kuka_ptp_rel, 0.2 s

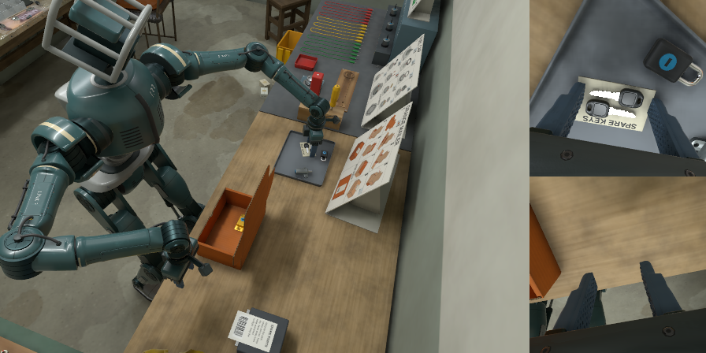R joints 104 57 -111 107 -84 79 -141, 441 -272 134, -1 1 -100, 15 -99 -1, 48. L joints 85 56 -109 63 98 -69 38, 513 470 18, -1 1 -100, 53 -85 -2, 69. Torso joints 385. Base. Camera 804 -584 1100, -27 58 -77, 88 47 5

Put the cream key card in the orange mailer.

R: PTP_REL {A1 -0.01, A2 -0.09, A3 0.01, A4 -0.12, A5 0.04, A6 0.02, A7 -0.03}
L: PTP_REL {A1 -0.21, A2 -0.04, A3 0.04, A4 -0.09, A5 0.05, A6 0.22, A7 -0.06}
L: GRIP(69.4)
